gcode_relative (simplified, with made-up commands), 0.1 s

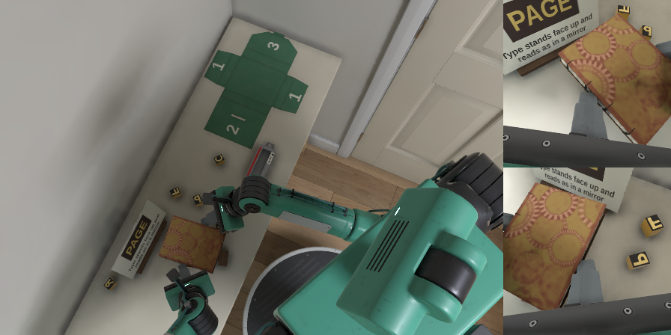R 438 124 74, 27 57 -78, 91 -42 1, 0. L 377 249 74, 64 -17 -75, -28 -96 -2, 0. Base. Camera 146 209 1419, 24 -19 -95, -64 -77 0

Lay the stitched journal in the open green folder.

T1 G91 G1 X12.7 Y-19.9 Z0.0 A0.1 B0.1 C-0.3 S0.0
T2 G91 G1 X13.0 Y-19.7 Z0.5
